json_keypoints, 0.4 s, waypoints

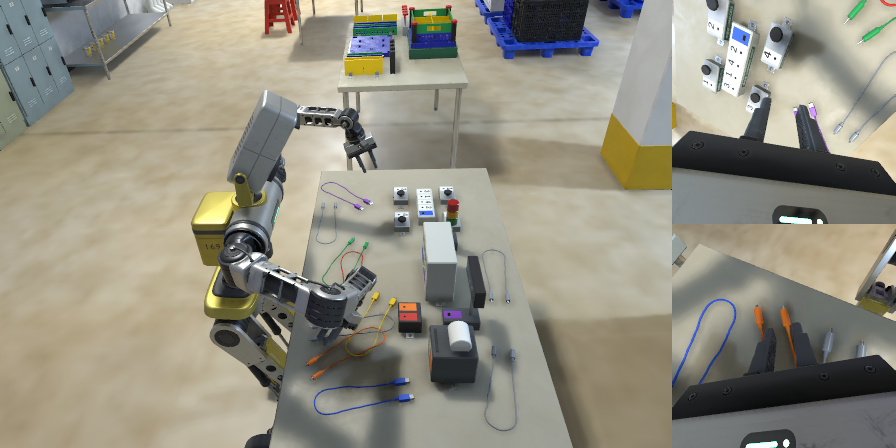R 258 -239 69, -55 -46 -70, -64 77 1, 23. L 376 439 238, 33 0 -94, -93 -18 -33, 34. Base. Camera 442 -1187 1208, -10 79 -60, 99 8 -7
{"right": {"points": [324.3, -183.5, 152.8, 271.9, -255.0, 69.2, 244.4, -222.4, 69.4]}, "left": {"points": [336.2, 439.2, 351.1, 350.9, 434.0, 229.1, 401.0, 443.6, 246.6]}, "base": [0.0, 0.0, 0.000]}

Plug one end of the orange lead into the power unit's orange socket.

{"right": {"points": [286.2, -208.7, 102.6, 237.3, -283.1, 19.3, 208.3, -251.8, 19.3]}, "left": {"points": [335.9, 439.0, 351.6, 350.8, 434.0, 229.6, 400.9, 443.3, 247.3]}, "base": [-0.1, -0.1, 0.000]}
